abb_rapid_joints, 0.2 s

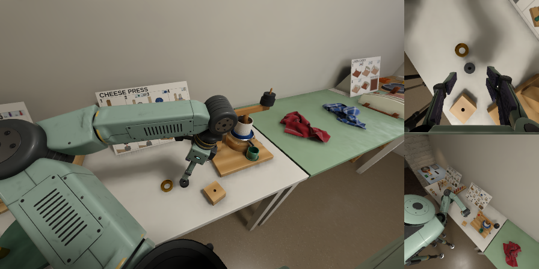R joints -42 112 68 136 70 107 -153, 524 -92 111, 21 30 -93, 83 -56 1, 62. Torso joints 588. Base. Head -21 40. Camera 235 -30 507, 71 -27 -64, -36 -93 0
MoveAbsJ [-41.9,111.6,68.2,136.0,69.6,107.5,-152.7], vmax, fine, tool0;
g_MoveTo 62.4;
Set_torso [587.7];
Set_base [0.0,0.0,0.0];
Set_head [-21.0,40.1];

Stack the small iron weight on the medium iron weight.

MoveAbsJ [-42.3,109.9,73.1,138.0,72.7,105.5,-156.0], vmax, fine, tool0;
Set_base [-0.1,0.2,0.0];
